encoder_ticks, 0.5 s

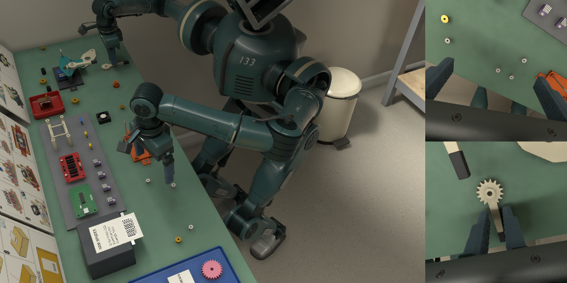R joints -48 66 65 123 -95 111 30, 255 -480 850, 0 0 -100, -30 -95 0, 19. L joints 109 28 -89 79 -75 103 -127, 508 134 991, 0 0 -100, 0 -100 0, 110. Torso joints 258. Base. Camera 899 772 1839, -47 -51 -72, -75 66 2
1503,2803,2789,3451,963,3308,2390,19,3293,2364,1034,2948,1197,3218,605,110,258,0,0,2048

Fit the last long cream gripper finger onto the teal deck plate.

1496,2785,2761,3454,940,3274,2379,19,3293,2364,1034,2948,1197,3218,605,110,258,0,0,2048
